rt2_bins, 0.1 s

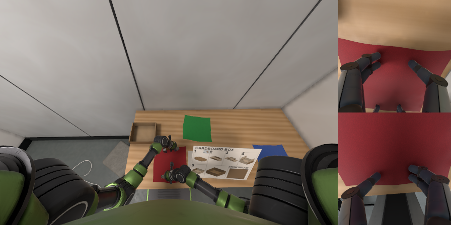R 174 -12 17, 0 0 -100, 0 -100 0, 60, tips 0 -39 146, 12 38 147, -12 38 147. L 369 -16 17, 0 1 -100, 1 -100 -1, 60, tips 0 39 146, 12 -38 147, -12 -38 147. Base. Camera 101 -1 971, 56 0 -83, -1 -100 0

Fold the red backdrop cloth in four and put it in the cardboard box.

0 128 128 128 128 128 128 145 128 131 129 128 125 128 128 125 128 128 128 128 128 128 128 145 128 124 128 128 131 128 128 132 129 128 128 128
